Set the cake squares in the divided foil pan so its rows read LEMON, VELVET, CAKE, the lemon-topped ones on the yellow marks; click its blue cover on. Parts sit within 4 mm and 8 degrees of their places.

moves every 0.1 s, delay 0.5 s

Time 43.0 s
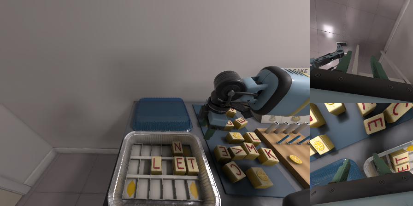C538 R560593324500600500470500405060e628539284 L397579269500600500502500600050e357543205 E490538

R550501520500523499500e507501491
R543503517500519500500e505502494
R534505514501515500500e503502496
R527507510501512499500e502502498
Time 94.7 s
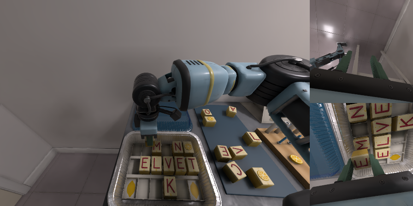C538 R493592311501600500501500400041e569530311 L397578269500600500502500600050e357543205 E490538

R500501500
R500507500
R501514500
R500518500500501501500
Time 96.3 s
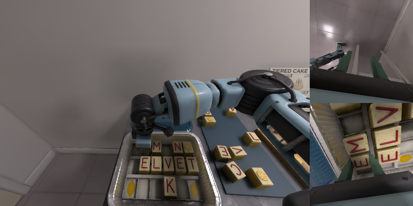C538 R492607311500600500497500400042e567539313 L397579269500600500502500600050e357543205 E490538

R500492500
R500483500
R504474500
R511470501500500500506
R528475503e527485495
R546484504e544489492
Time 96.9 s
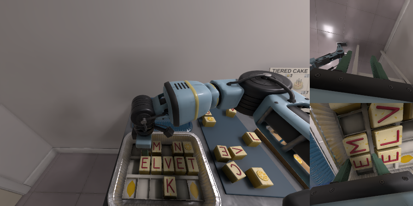C538 R492607311500600500497500400055e567538313 L397579269500600500502500600050e357543205 E490538

R558493505e558495487
R564498506 Le500501501
R566501505499501499500
R565498506
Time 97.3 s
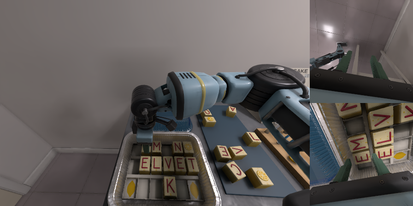C538 R495596311499600500497500400061e574532311 L397579269500600500502500600050e357543205 E490538

R565501505500501499500
R565500506500502500500
R565500506500502499500
R565500506500502499500
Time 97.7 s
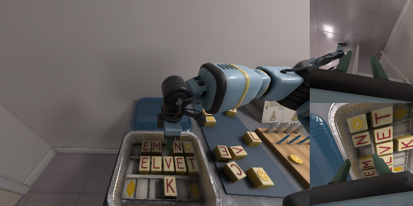C538 R521593313499600500497500400061e600531303 L397578269500600500502500600050e357543205 E490538

R565500506e537508455
R565500506500502500500
R564500506
R563500506500502499500
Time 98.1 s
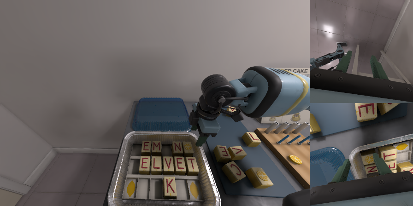C538 R549593316499600500495500400061e624536287 L397579269500600500502500600050e357543205 E490538

R558501505
R551502504
R542505504
R533507504500501499500
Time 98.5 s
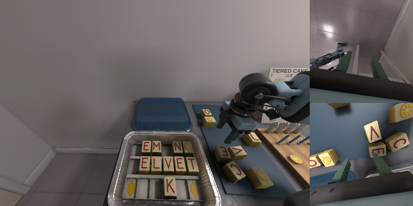C538 R581593318499600500492500400061e639541267 L397579269500600500502500600050e357543205 E490538

R523507502
R514505501
R507502501500500500500
hold
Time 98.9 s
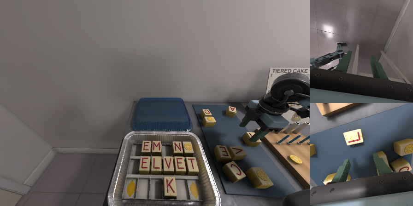C538 R602594320500600500491500400061e644545255 L397579269500600500502500600050e357543205 E490538

R499500500
hold
hold
hold
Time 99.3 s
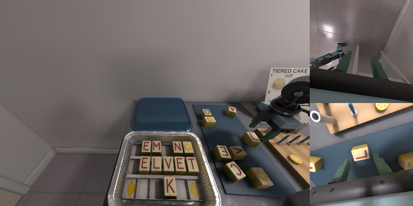C538 R611596321500600500490500401061e645546252 L397579269500600500502500600050e357543205 E490538

R500508500
R500515500
R500518500500501500500
R499517500
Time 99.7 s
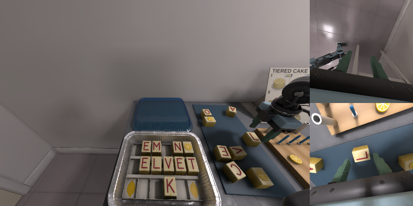C538 R611596321500600500490500401061e645546252 L397579269500600500502500600050e357543205 E490538

R499515500
R500511501500500500497
R501508500500500500496
R500505500
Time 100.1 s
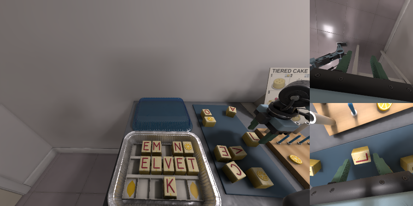C538 R611601321500600500489500401061e645546252 L397579269500600500502500600050e357543205 E490538

R500503500500500501497
hold
R500500500500500500500
R500500500500500500497
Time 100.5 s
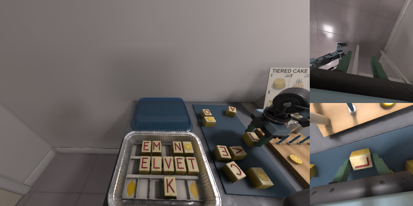C538 R611607321500600500489500401057e645546253 L397579269500600500502500600050e357543205 E490538

hold
R500500500500500500497
hold
hold
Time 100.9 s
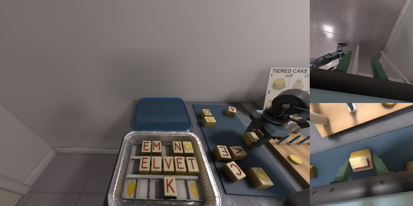C538 R611607321500600500489500401054e645547252 L397579269500600500502500600050e357543205 E490538

R500500500500500500497
hold
hold
hold
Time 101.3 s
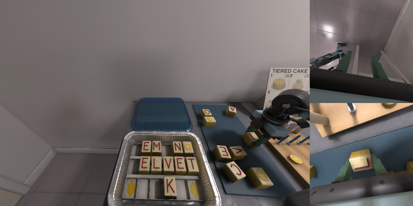C538 R611607321500600500489500401048e645547252 L397579269500600500502500600050e357543205 E490538

R500492499500500499497
R500483499500500499496
R500472500
R497465500
R482465498
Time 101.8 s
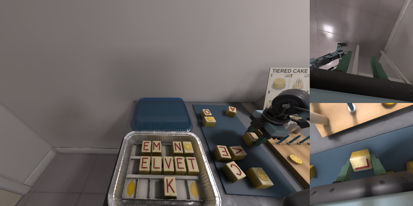C538 R611607321500600500489500401046e645547252 L397579269500600500502500600050e357543205 E490538

R464470497
R448481496e490488526 Le500501500
R438493496500499500500e486487533
R434499495e481486537 Le500499500
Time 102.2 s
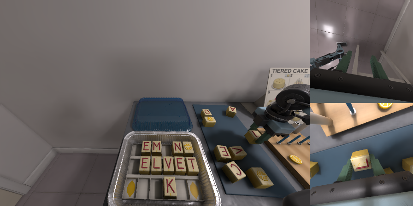C538 R611599321500600500489500401043e645546252 L397579269500600500502500600050e357543205 E490538

R433501494e475486543
R434500495500499500500e472487544
R434500495e466488545
R434500495500498501500e460486544
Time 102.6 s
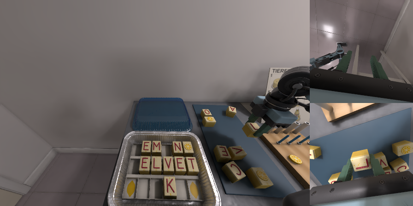C538 R593588319500600500489500401043e641541263 L397579269500600500502500600050e357544205 E490538

R434500495e455486542
R434500495500498501500e449489540
R434500495e446490536
R434500495500498501500
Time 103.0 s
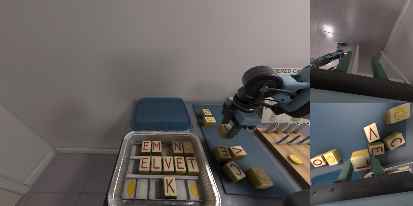C538 R564588317501600500491500400043e628535282 L397579269500600500502500600050e357544205 E490538

R434500495
R434500495500498500500
R436500495e437494515
R441502495
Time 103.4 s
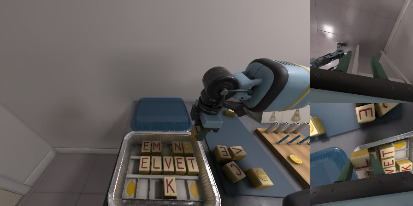C538 R535588315501600500494500400043e607530300 L397579269500600500502500600050e357544205 E490538

R448504497500499501500
R458507498
R468511498
R479511499
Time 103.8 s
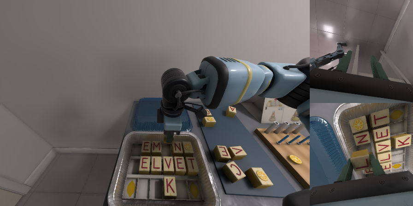C538 R507588313501600500496500400043e579528310 L397579269500600500502500600050e357544205 E490538

R488509500
R495505500
hold
hold
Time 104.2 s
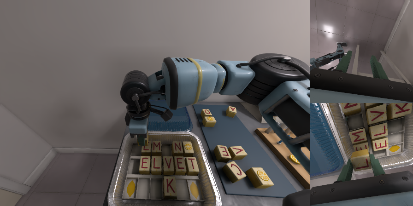C538 R486590311501600499497499400043e560530311 L397578268500600500502500600050e357544205 E490538

hold
hold
R500507501500499500500
R500515501
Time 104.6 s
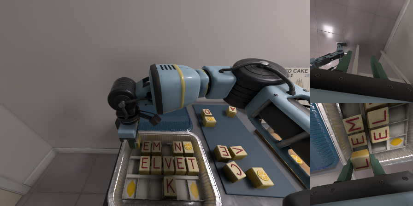C538 R481594311500600500497500400043e557531311 L397578269500600500502500600050e357544205 E490538

R500519500
R500519500
R500517500
R500515500
R500513500
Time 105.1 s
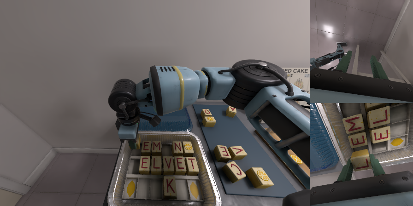C538 R481597311500600500498500400043e557533312 L397578269500600500502500600050e357544205 E490538

R500510500501500501500
R500507500
R501504500500500500512
R500502500
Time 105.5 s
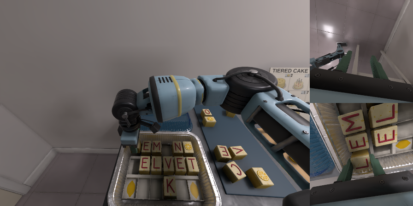C538 R481604311500600500498500400043e556537312 L397578268500600500502500600050e357544205 E490538

hold
hold
hold
hold
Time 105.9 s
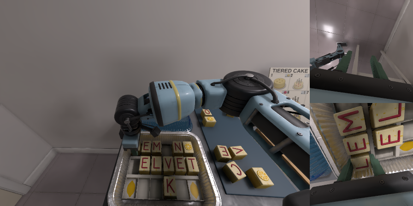C538 R481608311500600500498500400045e557539312 L397578269500600500502500600050e357544205 E490538

R500492500e499491499
R501483500e502488499
R504474501e506486499
R509470503500502500506e511484498
R524473510500512500500e525485499
R540482517500523500500e540487498
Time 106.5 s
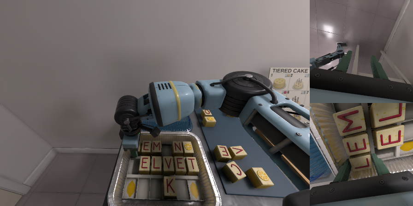C538 R481608311500600500498500400055e556538312 L397578269500600500502500600050e357544205 E490538

R550492521500531500500
R552497522500536500500
R552499522500539500500
R552500522499539500500
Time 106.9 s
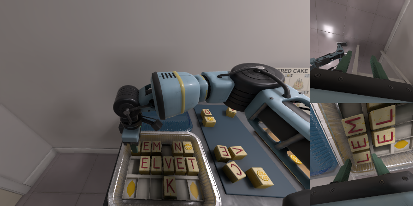C538 R484596312500600501495501400061e562532312 L397579269500600500502500600050e357544205 E490538

R552500522499539500500
R552500522500538499500e539498485
R552500521500538499500e537497483
R552500522500539500500
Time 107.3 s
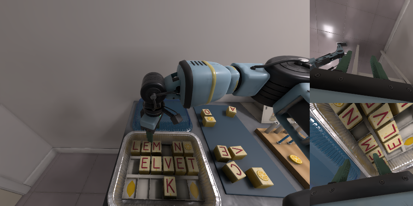C538 R505593321500600501448500414061e583529309 L397578269500600500502500600050e357544205 E490538

R552500522500539500500
R552500522500539500500
R551500522500538499500
R552500522500538499500
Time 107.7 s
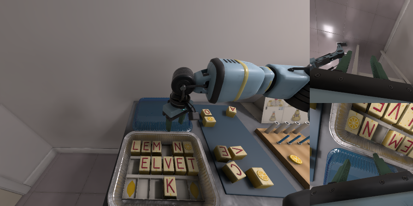C538 R528593331500600500410500457061e601529303 L397578269500600500502500600050e357544205 E490538

R552500522501538500500e520502484
R552500522501539500500e516499486
R552499522500539500500
R552500522500538500500
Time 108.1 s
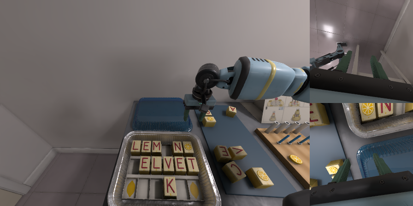C538 R551593340500600500401500515061e614532295 L397578269500600500502500600050e357544205 E490538

R552501522500538500500
R551500521500539499500
R549501520500539499500
R546503520500538500500
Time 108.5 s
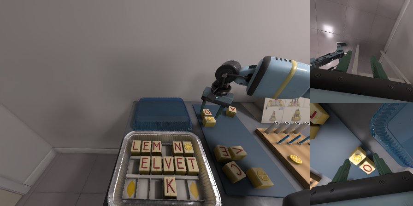C538 R573593350500600500426500567061e622533289 L397578269500600500502500600050e357544205 E490538

R539505517500538500500
R530506513500537500500e495501504
R520507509501531499500e496499504
R513505506501523499500
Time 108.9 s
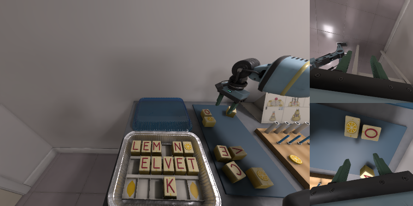C538 R596593359500600500476500597061e624535287 L397579269500600500502500600050e357544205 E490538

R506503503500512500500
hold
R500500500
R500500500
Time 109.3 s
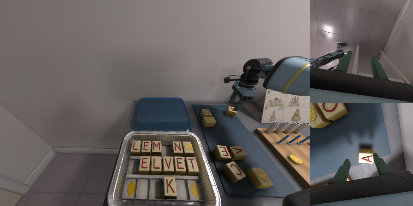C538 R612595365499600499532501595061e622536289 L397578269500600500502500600050e357544205 E490538

R500501500
R500507500500500499500
R500514500
R499517500
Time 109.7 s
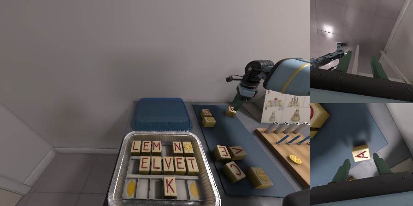C538 R614597366499600500546500589061e621536290 L397579269500600500502500600050e357544205 E490538

R499516500
R500513500
R500511500500501500497
R500508500501501500496
R500505500
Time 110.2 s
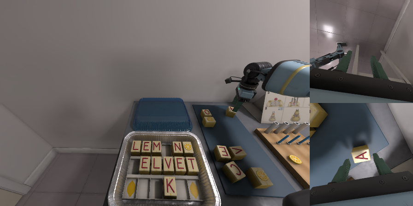C538 R614601366500600500546500589061e621538290 L397579269500600500502500600050e357544205 E490538

R500502500500500500497
hold
hold
R500500500500500500497
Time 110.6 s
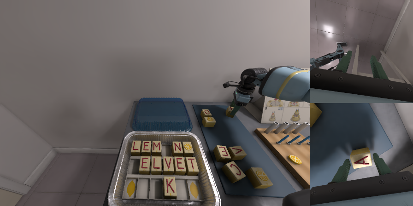C538 R614606366500600500547500588057e621540291 L397579269500600500502500600050e357544205 E490538

hold
R500500500500500500497
hold
hold
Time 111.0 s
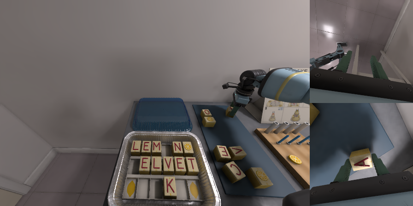C538 R614607366500600500547500588054e621540291 L397579269500600500502500600050e357544205 E490538

R500500500500500500497
hold
hold
hold
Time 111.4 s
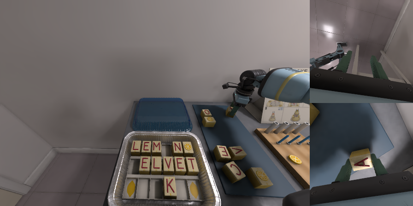C538 R614607366500600500547500588048e621540291 L397579269500600500502500600050e357544205 E490538

R500492500500500500497
R501483500500500501496
R501473500
R498466498500498500500
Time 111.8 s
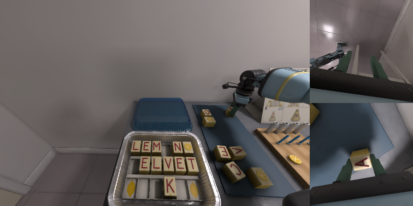C538 R614607366500600500547500588046e621540291 L397579269500600500502500600050e357544205 E490538

R486465489500489499500
R472471478500479500500
R462482470500470500500
R457493465499464500500e512494485
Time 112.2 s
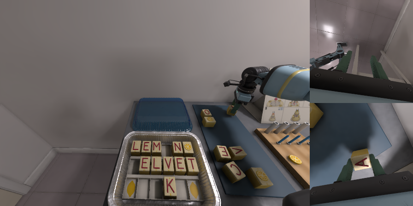C538 R614601366500600500547500588042e622538290 L397579269500600500502500600050e357544205 E490538

R455499464499461500500
R454501463499461500500
R453501463500461500500
R453501463500461500500
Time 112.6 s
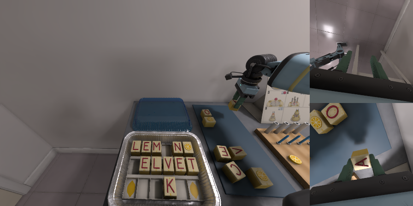C538 R604589358500600501520499598042e626534285 L397579269500600500502500600050e357544205 E490538

R453501463499460500500
R453501464499460500500e493494507
R454501464499461500500e490493510
R454500463499461500500e487493513
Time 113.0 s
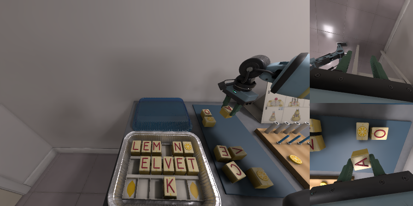C538 R584588343500600501463500593042e629533281 L397579269500600500502500600050e357544205 E490538

R454500464499461500500e484493516
R454500464499461501500e478492519
R453501464499462501500e474490521
R453501464499462500500
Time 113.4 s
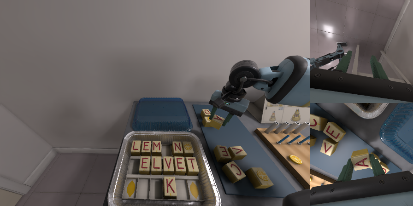C538 R564588327501600501417500556042e627531283 L397579269500600500502500600050e357544205 E490538

R454500464500461500500
R455500464500461500500
R454500464499462500500e454493524
R454501464499462500500e449493522
